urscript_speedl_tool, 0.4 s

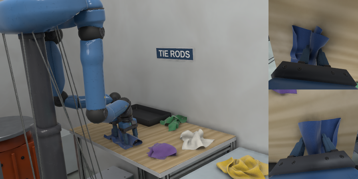R -80 667 1685, 9 99 7, -80 11 -59, 58. L -158 665 1806, 0 100 1, 80 0 60, 27. Base. Camera 1544, -2 22 98, 100 9 0

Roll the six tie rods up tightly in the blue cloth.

speedl(in_tool([-0.005, 0.013, -0.003, 0.00, 0.00, 0.00]), a=5) # right
rq_move(66) # right
speedl(in_tool([0.000, 0.000, 0.000, 0.00, 0.00, 0.00]), a=5) # left
rq_move(199) # left
set_base([0.000, 0.000, 0.000])
